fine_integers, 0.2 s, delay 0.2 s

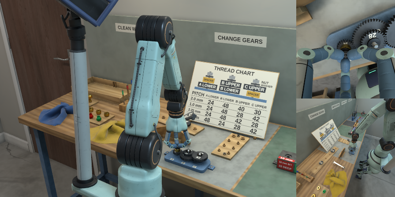R 316 80 54, 0 0 -100, -79 -61 0, 7, tips 0 -12 133, 10 6 132, -10 5 133. Base. Camera -774 -639 863, 72 56 -40, 59 -80 -7
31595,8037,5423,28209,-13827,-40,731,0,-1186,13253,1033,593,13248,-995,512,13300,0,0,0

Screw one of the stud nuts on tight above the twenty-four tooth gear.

31527,7937,5333,27746,-14751,-35,1712,0,-1812,13250,1532,893,13239,-1507,815,13293,2,3,1
